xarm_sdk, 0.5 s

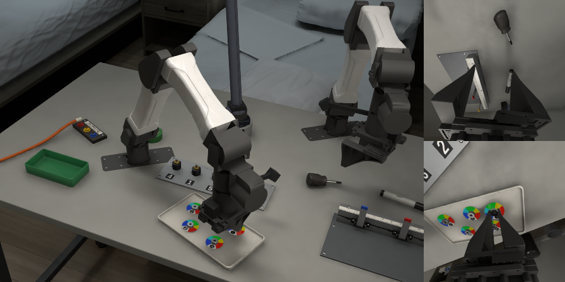R 406 -129 33, -1 -1 -100, 89 46 -1, 15. L 352 172 139, 1 -1 -100, -54 84 -2, 75. Camera 1203 -438 861, -78 24 -57, 27 96 3
right.set_servo_cartesian([405.9, -128.8, 33.5, -179.3, 0.3, 117.1])
right.set_gripper_position(166)
left.set_servo_cartesian([351.6, 172.5, 138.9, -179.0, 0.1, -147.1])
left.set_gripper_position(850)

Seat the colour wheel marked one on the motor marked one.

right.set_servo_cartesian([319.8, -140.1, 63.5, -179.4, 1.2, 122.8])
right.set_gripper_position(53)
left.set_servo_cartesian([351.7, 172.5, 138.9, -179.0, 0.2, -147.2])
